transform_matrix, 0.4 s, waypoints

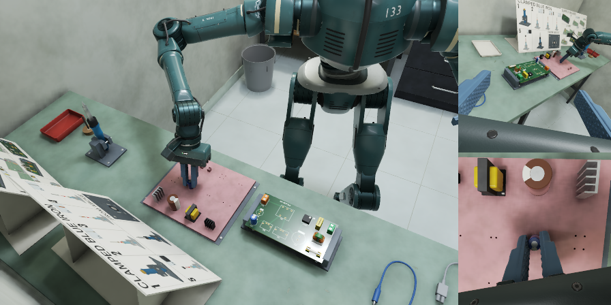R 447 -418 815, 32 -4 -95, -9 -100 1, 15. L 424 218 1039, 37 -90 -24, -91 -40 10, 110. Base. Camera 970 -136 1562, -64 -19 -74, -20 98 -8
right matrix: 0.944 -0.086 0.319 0.447 -0.078 -0.996 -0.037 -0.418 0.321 0.010 -0.947 0.815; gripper: 0.015
left matrix: 0.181 -0.913 0.366 0.424 -0.182 -0.396 -0.900 0.218 0.967 0.096 -0.238 1.039; gripper: 0.110
base: 0.000 0.000 0.000

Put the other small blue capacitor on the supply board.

right matrix: 0.944 -0.086 0.318 0.448 -0.078 -0.996 -0.037 -0.416 0.320 0.011 -0.947 0.834; gripper: 0.000
